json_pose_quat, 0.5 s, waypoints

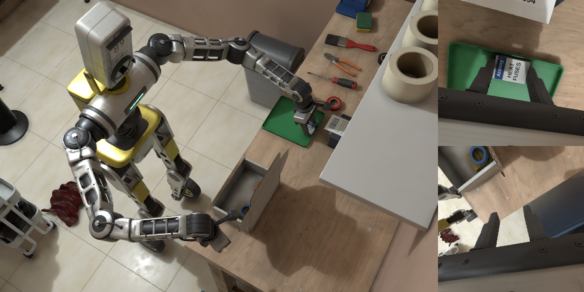R 567 -229 220, 9 24 -97, 94 -35 0, 40. L 592 382 22, 25 0 -97, 0 -100 0, 51. Base. Camera 901 -566 1560, -33 39 -86, 85 52 -9
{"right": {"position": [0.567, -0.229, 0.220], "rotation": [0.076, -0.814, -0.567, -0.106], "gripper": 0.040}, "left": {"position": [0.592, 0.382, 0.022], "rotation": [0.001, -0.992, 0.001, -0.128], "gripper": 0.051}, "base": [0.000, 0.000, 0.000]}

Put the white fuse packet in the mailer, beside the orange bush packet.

{"right": {"position": [0.568, -0.229, 0.220]}, "left": {"position": [0.580, 0.361, 0.089], "gripper": 0.042}}
